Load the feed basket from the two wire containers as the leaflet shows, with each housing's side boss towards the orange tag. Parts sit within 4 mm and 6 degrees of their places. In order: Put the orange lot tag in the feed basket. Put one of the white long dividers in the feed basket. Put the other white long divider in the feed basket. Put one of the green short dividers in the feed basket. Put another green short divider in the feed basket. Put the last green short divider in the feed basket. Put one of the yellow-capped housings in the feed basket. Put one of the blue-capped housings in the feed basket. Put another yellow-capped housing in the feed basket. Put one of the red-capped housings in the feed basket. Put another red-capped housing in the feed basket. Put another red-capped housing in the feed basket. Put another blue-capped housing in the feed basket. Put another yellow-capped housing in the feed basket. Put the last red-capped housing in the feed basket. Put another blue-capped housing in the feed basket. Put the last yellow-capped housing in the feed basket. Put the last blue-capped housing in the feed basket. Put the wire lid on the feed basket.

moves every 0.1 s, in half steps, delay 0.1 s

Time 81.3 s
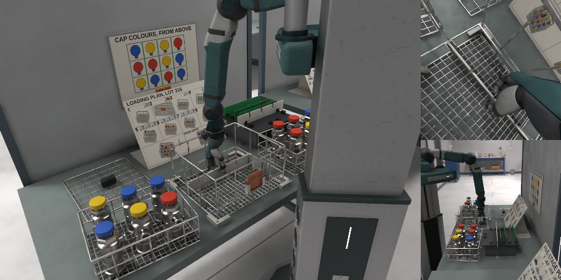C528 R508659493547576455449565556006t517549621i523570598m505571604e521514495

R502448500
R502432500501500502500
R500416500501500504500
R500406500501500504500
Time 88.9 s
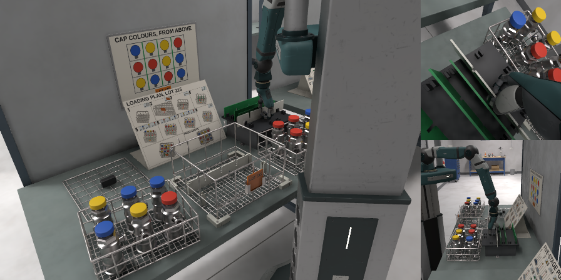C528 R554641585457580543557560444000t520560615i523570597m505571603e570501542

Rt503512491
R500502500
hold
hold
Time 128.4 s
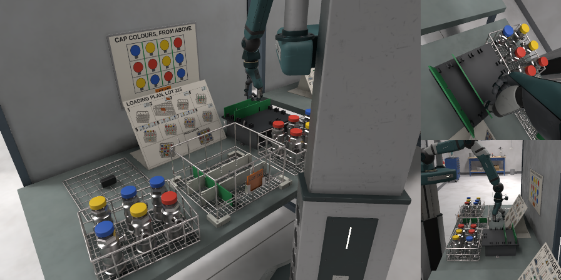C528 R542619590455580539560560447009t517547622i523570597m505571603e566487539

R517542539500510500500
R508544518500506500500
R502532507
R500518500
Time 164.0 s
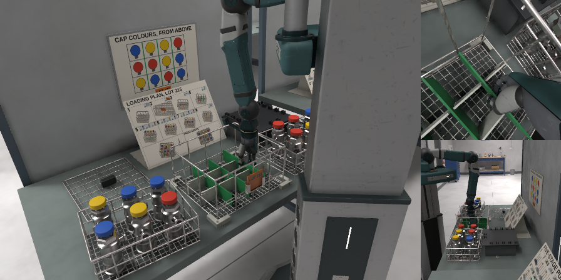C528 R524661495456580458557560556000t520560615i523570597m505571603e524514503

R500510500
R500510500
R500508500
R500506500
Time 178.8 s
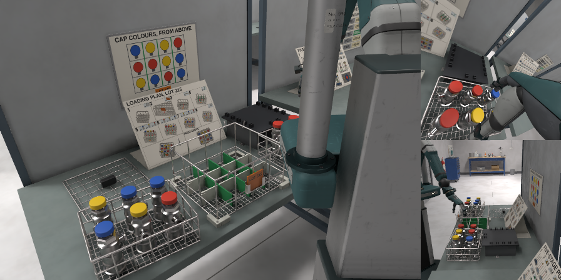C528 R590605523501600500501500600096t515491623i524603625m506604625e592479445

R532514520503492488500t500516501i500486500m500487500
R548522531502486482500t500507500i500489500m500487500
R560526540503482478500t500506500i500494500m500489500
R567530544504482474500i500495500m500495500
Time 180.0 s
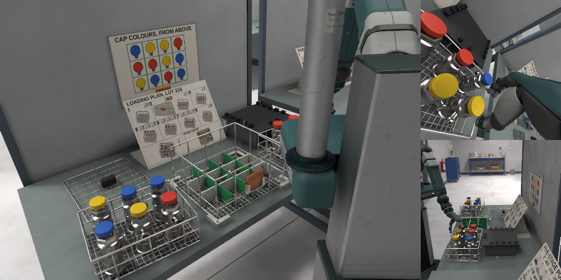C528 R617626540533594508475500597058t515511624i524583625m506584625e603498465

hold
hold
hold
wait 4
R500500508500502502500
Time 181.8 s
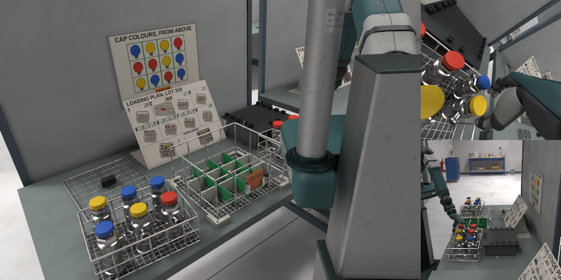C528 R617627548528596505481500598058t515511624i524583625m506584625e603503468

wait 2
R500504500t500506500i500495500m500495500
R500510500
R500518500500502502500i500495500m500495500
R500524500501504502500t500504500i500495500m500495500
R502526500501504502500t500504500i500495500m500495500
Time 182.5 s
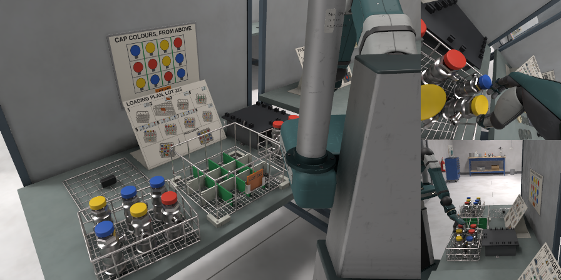C528 R617630548527596505482500598047t515516624i524578625m506579625e603505470

R502524500500502502500i500495500m500495500
R500516500500502502500t500503500i500495500m500495500
R500508500t500499500i500501500m500495500
R500504500t500502500i500499500m500499500
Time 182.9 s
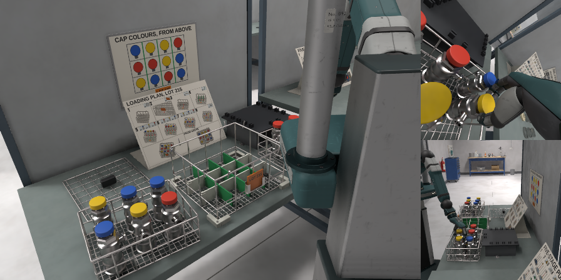C528 R617634548526597504484500599040t515518624i524574626m506573625e604508471

Rt500507499i500497499m500499499
Rt501509499m500499499
Rt501509499i500496499m500497499
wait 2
R500500500500504502500i499496500
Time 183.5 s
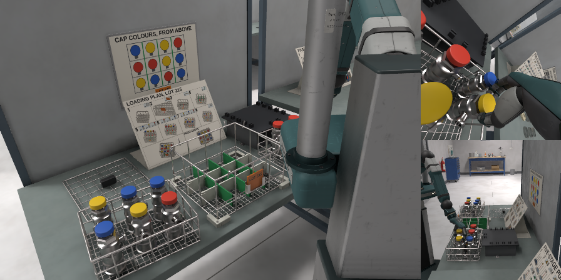C528 R617634548526597504484500599039t515519624i524574625m506573625e604508471

R502500500499508506500
R502500500499514512500
R504500501500522516500
R504500501500526518500
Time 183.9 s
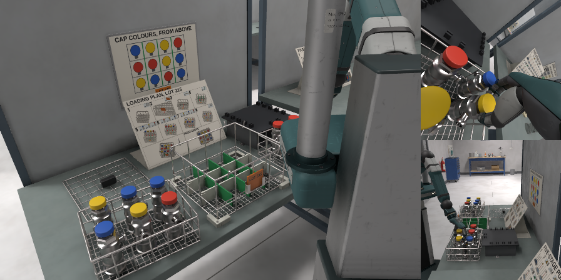C528 R617634548521598502490500600039t515519624i524574626m506573625e604508471

R506500501499526520500
R506500501501528519500
R504502499501528519500
R505502497502526517500t502505500m500498500
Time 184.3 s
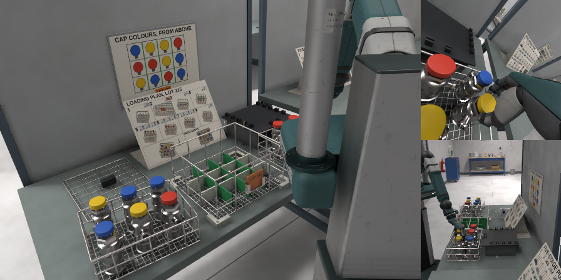C528 R617634548505600500513499599039t515519624i524574626m506573625e606508471

R504500499502522515500
R502500500502514509500
R502502500501506504500i499497499
hold
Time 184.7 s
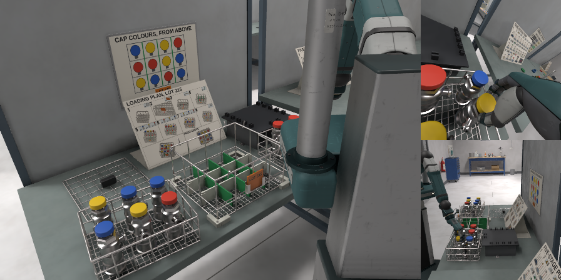C528 R617635548495600501526500597040t515519625i524574626m506573625e606508471

hold
Rt502507499
R500500500t502506499i500497500
hold
hold
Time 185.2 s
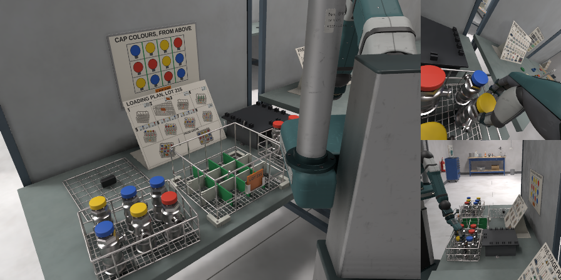C528 R617635548495600501527500596040t515519624i524574625m506573625e606508471

hold
Rt502510498i499495499m500496499
Rt502515497i499492498m500494498
Rt502516497m500493498
Rt501516497i499491499
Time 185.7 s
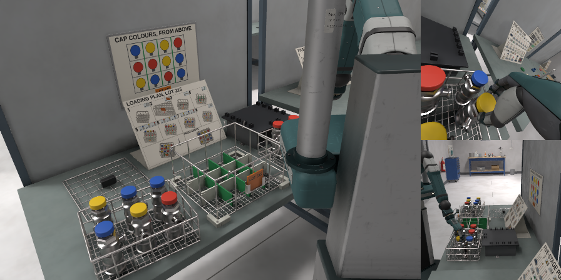C528 R617635548495600501527500596038t516520624i524574625m506572625e606508471

R500496500
R500492500
R500480500t501517496i499490498m500493498
R502462500t501519496i499489498m500492498
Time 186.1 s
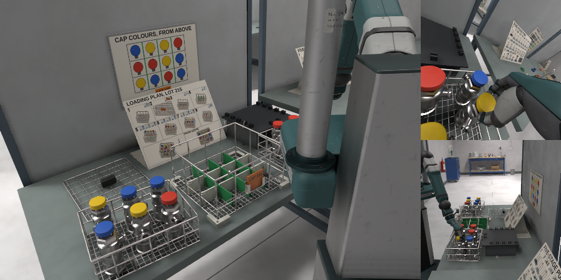C528 R617633548495600501527500596038t516520624i524574626m506572625e606507470

R500442500t502521495i499488497m500491497
R500428498t502522494i499487497m500490497
R500414500
R500406500
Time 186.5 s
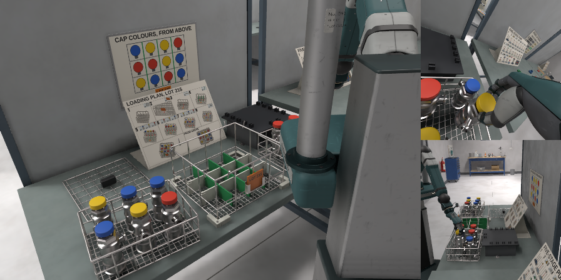C528 R618618548495600502527500596037t516520624i524573625m507571625e605497464

R498404500
R498404500
R492408498
R481416493500498500500
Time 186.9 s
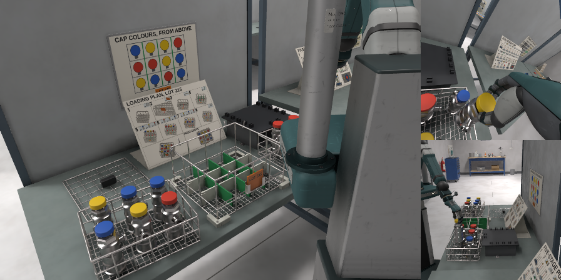C528 R617598548495600502527500596037t516520624i524573625m507571625e603486454

R459438484500492500500
R436460474500488500500
R417480469500486500500
R406492464498482500500
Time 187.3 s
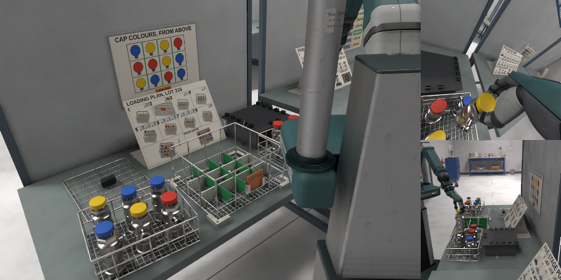C528 R604589543495600502519499598037t516520624i524573625m507571625e597479446

R401498461498480500500
R399498460500480502500
R396498462500480502500
R396498462500480502500
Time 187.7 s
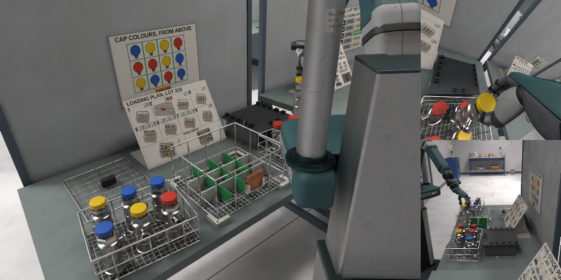C528 R583589534495600501504499600037t516520624i524573625m507571625e590476441

R397498460498478501500
R396498462500478500500
R396498462500478500500
R397498460500478500500
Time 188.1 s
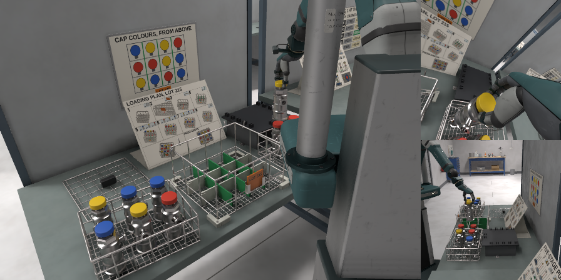C528 R562589526495600500487500599037t516520624i524573625m507571625e584474437

R395498459500476500500
R395498459500476502500
R395498459498478501500
R395498459498476501500
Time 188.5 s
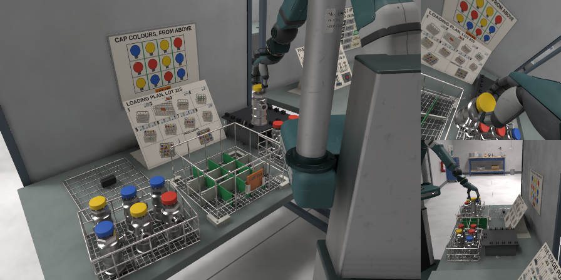C528 R540589518496600498470500595037t516520624i524573625m507571625e577474434

R395498459500476500500
R397498458500476502500
R395496457500478502500
R395496459500478502500
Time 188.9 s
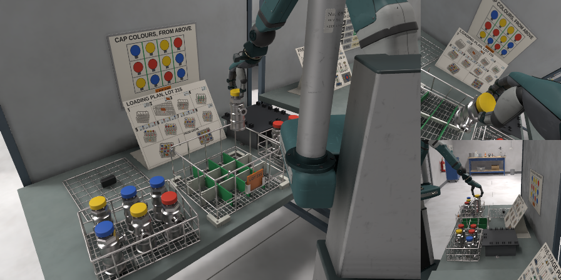C528 R519589509496600498454500589037t516520624i524573625m507571625e570475433

R397498460500478500500
R401498459500480500500
R414498464500482502500
R433498471500486502500
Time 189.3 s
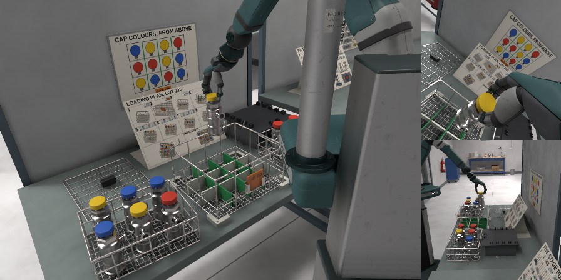C528 R499589502497600497441501580037t516520624i524573625m507571625e563477432

R457496481
R480496491500496502500
R493498494
R497498497
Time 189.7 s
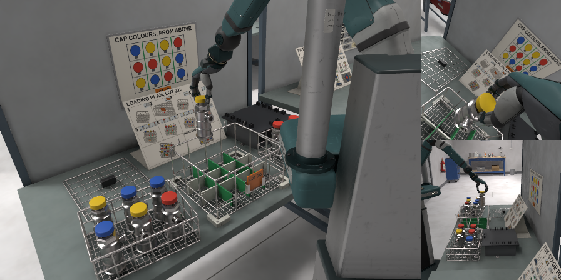C528 R493589499497600497438500578037t516520624i524573625m507571625e560478432

hold
hold
hold
hold
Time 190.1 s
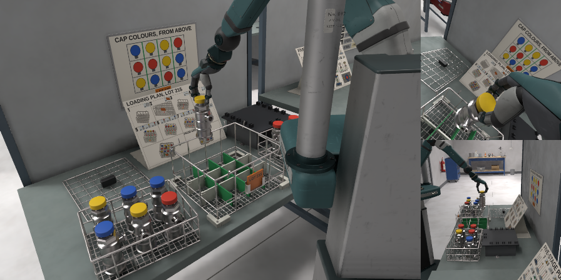C528 R493589499496600497437500578037t516520624i524573625m507571625e560478432

hold
R502504500
R502514500500502502500
R504534501500504502500
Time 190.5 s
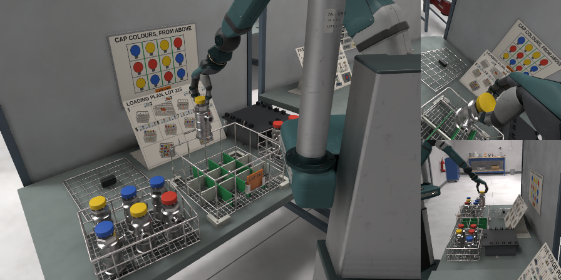C528 R493590499496600497438500578037t516520624i524573625m507571625e560478432

R503552503499504504500
R502568500
R500574500
R500578500
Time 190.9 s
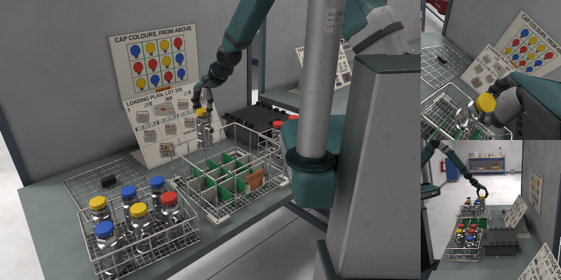C528 R493605500495600496440500580037t516520624i524573625m507571625e554485439

R500578500
R502576499
R502572499
R500564498
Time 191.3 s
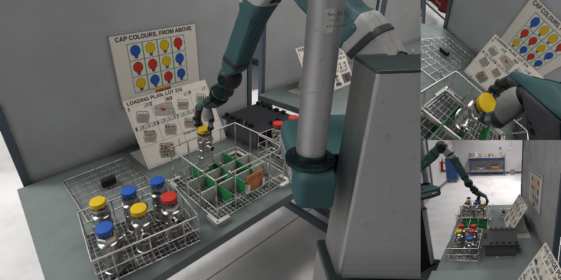C528 R493622500495600496440500580037t516520624i524573625m507571625e547495447

R500552500
R500540500
R500528498
R500518498
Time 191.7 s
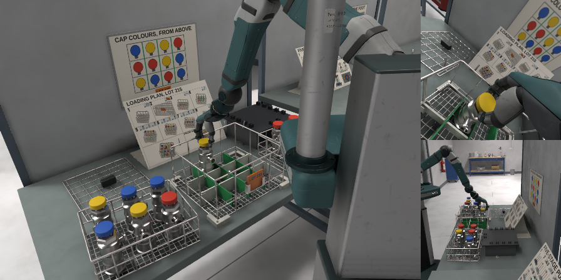C528 R493632500495600496440500580037t516520624i524573625m507571625e544501450

R502512500
R500506500
Rm499492498
R498502501
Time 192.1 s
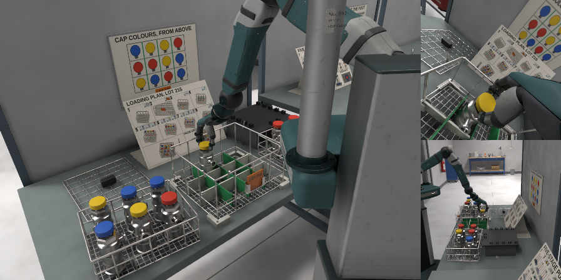C528 R493634499494600497440499580037t516520624i524573625m507571625e543504451

hold
hold
R500498500500500500500
hold
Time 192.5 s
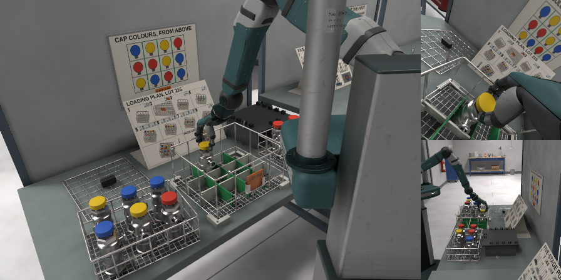C528 R493634499494600498439498579037t516520624i524573625m506571625e543504451

hold
hold
R500498500500500500500
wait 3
Rt500523494
hold
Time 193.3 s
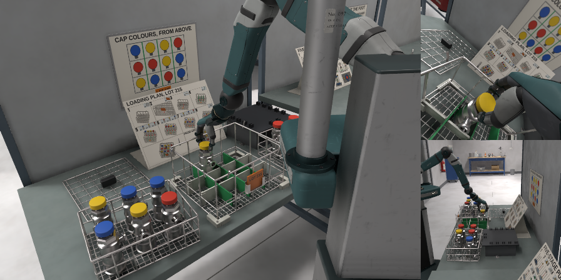C528 R493634499494600498439498579037t516520624i524573625m506571625e543503451

hold
R500498500
R500500500t501518496i498490498m500493498
Rt501507499i499496499m500497499
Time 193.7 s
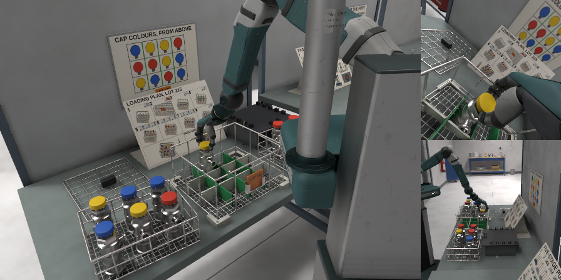C528 R493634499494600498439498579037t515520624i524573625m506571625e543503451

R498502501498500500500t500499500i500501500m500501500
Rt500497500i500503500m500503500
R498504500498500500500t500496500i500505500m500506500
Rt500495500i500506500m500510500
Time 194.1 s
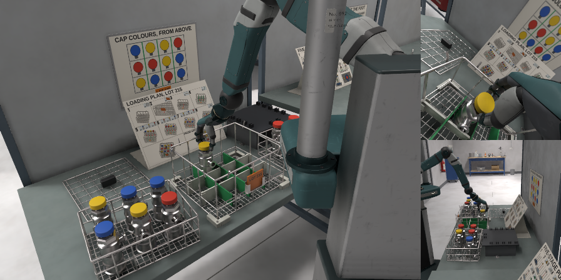C528 R493634499494600497440498580042t515517624i524576625m506570625e543504451

Rt500497500i500504500m500512500
R498502501i500501500m501513501
Rt500501500m501513501
Rm501513501
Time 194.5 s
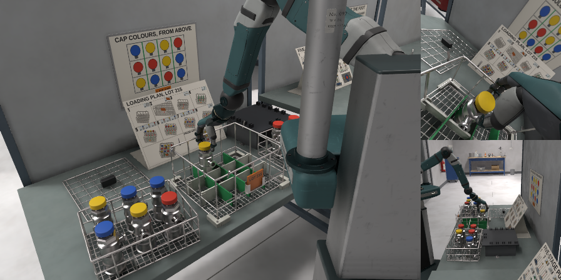C528 R494635499494600497440499580048t515514624i524579625m506574625e543504451

Rm500514501
R493496504m500514501
R492490506m500515501
R492480506
R493470504m500515500
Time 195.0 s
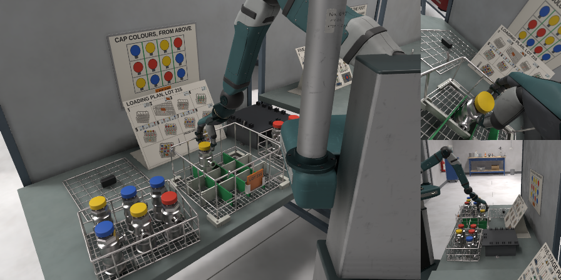C528 R494633499494600497440499580049t516515624i524579625m506578625e544502450

R495474503
R496486501
R498494500m500501500
Rm500497501
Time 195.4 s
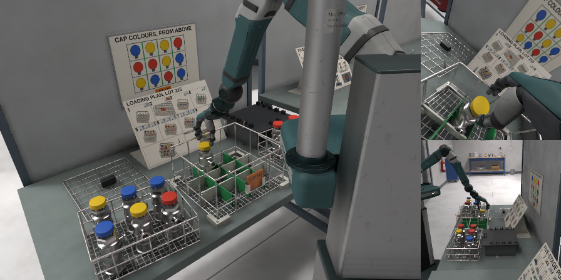C528 R493629500494600497440499580054t516515624i524579625m506589625e545500449

Rm500494501
Rm500492500
Rm500494499
Rm500496499
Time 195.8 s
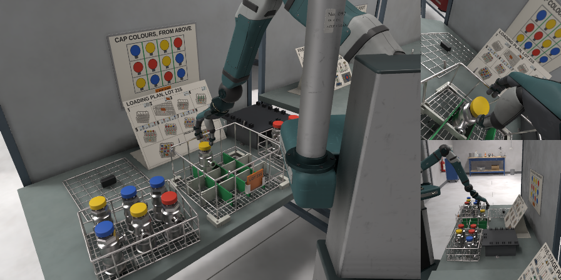C528 R493629499494600497440499580051t515515624i524579625m506582626e545499449

Rt500496500i500504500m500502500
R500492500
R500482500
R499466496500498500500t500498500
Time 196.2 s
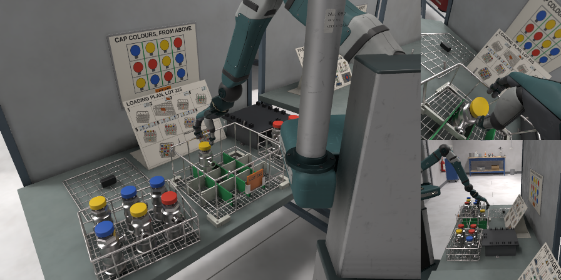C528 R493627499494600497439499580056t515511624i524583625m506583625e546498448

R494452490502496500500
R480454472502488499500
R464466454505480495500
R446480437508472494500
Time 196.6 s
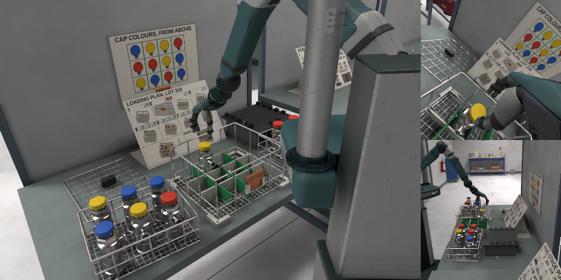C528 R489618494496600499433498574058t515510624i524583625m506583625e547492442

R434490426508466494500
R430498419508464494500
R429498414510462494500
R429498414510462494500
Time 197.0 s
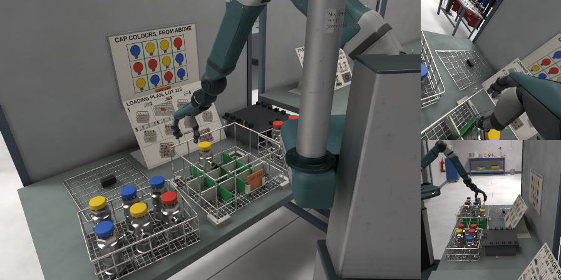C528 R474616478501600505415498553058t515510624i524583625m506583625e541491434

R427500414509464496500
R427500412509464496500
R429498412509464496500
R429498412511464497500
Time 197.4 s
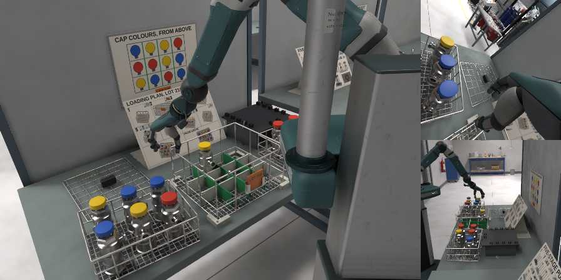C528 R459616460502599513404498527058t515510624i524583625m506583625e534493426

R429498412511464497500
R431500413511466499500
R433502415511468499500
R442514426509472498500
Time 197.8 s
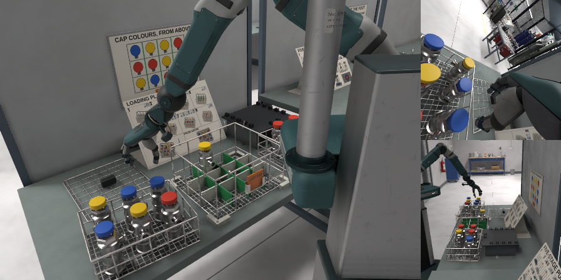C528 R446616444500598521400499504058t515510624i524583625m506583625e529496419

R451528438508478500500
R469542459504486501500
R485548478502492500500
R495536488
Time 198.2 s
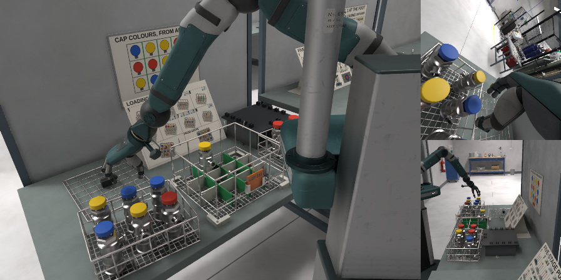C528 R436625434498596526401500489058t515510624i524583625m506583625e521505414

R499518496
R500506498
hold
hold
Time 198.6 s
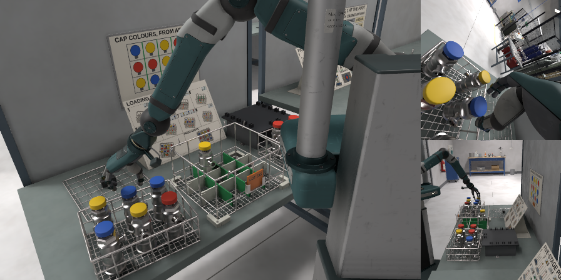C528 R436627433497596526401500489058t515510624i524583625m506583625e519506414

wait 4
R501504502t500506500i500495500m500495500
R501510502
R500516502i500495500m500495500
R500522502500500500500t500504500i500495500m500495500
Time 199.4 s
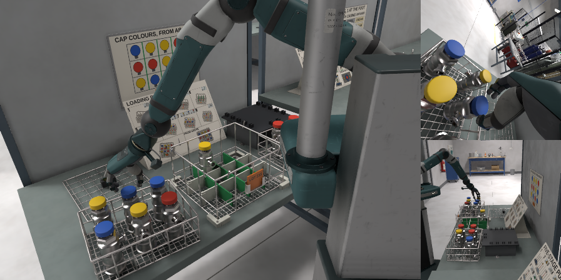C528 R436629433497596526401500489048t515515624i524578625m506579625e519508414

R501524502t500504500i500495500m500495500
R501524502i500495500m500495500
R500516502t500504500i500499500m500495500
R500508500t500499500m500498500
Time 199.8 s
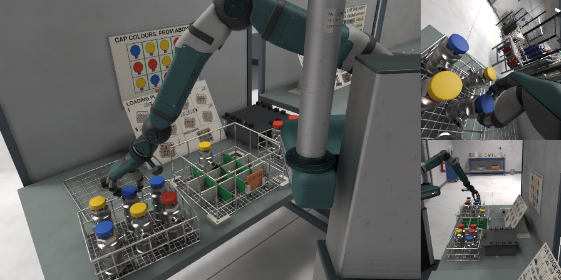C528 R436634434497596526401500489041t515518624i524575626m506573626e517511415

Rt500503500i499498500
Rt500507499i499495499m500497499
Rt501508499
hold
Rm500497499
hold
R500500502498504500500
R500500502494508500500
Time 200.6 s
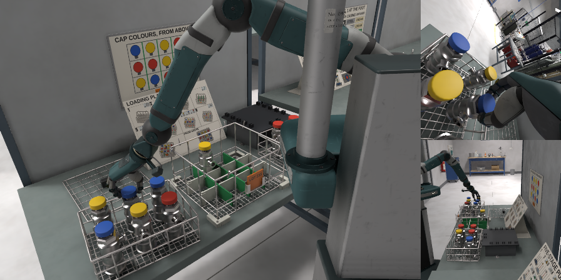C528 R436634434498597526401500490039t515519624i524574625m506573625e517512415

R501500502487516501500
R501500504484522500500
R499500504480526499500
R499500504479528501500
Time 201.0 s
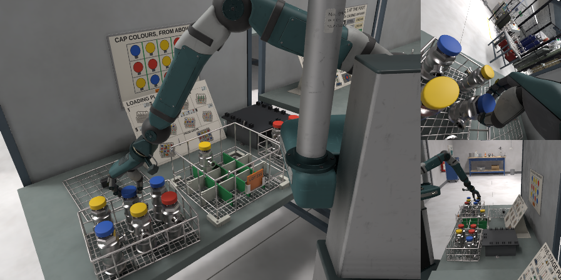C528 R436634434500599516400500503039t515519624i524574625m506573625e517512416

R499500504481528503500
R501500504481528503500
R502500507481528503500
R503500505482528506500t502506500
